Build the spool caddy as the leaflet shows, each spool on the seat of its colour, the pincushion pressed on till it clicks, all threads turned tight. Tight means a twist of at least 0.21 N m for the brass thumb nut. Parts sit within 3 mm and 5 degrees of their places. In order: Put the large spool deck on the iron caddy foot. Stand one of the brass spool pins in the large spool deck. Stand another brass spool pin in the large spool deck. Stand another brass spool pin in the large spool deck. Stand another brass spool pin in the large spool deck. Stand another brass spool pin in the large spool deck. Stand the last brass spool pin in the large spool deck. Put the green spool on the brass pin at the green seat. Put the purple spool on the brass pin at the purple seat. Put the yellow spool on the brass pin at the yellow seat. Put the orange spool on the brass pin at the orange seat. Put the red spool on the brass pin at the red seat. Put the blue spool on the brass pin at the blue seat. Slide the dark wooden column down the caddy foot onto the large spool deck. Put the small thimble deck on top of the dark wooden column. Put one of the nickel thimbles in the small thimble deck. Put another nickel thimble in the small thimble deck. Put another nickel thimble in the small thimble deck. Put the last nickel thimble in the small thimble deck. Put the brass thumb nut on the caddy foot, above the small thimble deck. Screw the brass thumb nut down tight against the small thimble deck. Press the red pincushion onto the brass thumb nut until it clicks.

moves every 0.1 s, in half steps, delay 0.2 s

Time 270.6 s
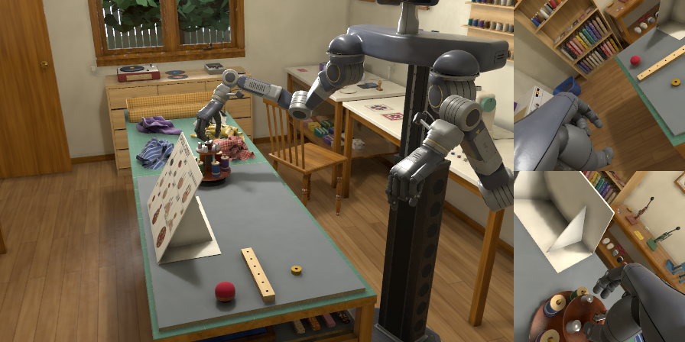C524 R456665701499600500423500436044t515518624i524576626m507576625r490541566l479539560e545643724 L586638506500600500593500536019t515477624i515430625m507457574r490460566l479461560e656644535

R578512396500490500500e537544470
R575518393499490498500e531556446
R572520392499490498500e526554437
R569522391500490500500e528544446
R567522391500490500500e528536450
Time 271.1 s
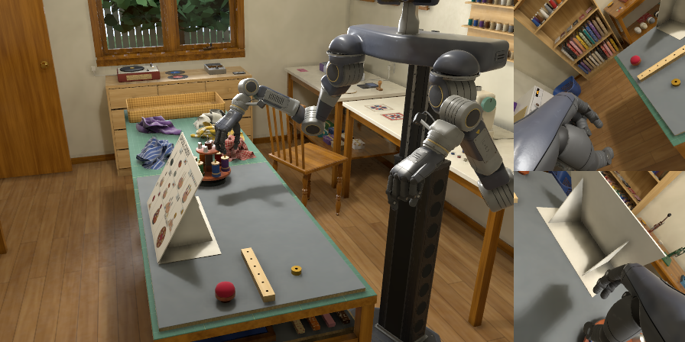C524 R476669672500600500429500430044t515518624i524576626m507576625r490541566l479539560e555657713 L586638506500600500593500536019t515477624i515430625m507457574r490460566l479461560e656644535

R565524391499490498500e525530449
R565526391499490498500e523528450
R562528390500490500500e523526450
R561528389500488500500e520520451
R559528389498490501500e515514456
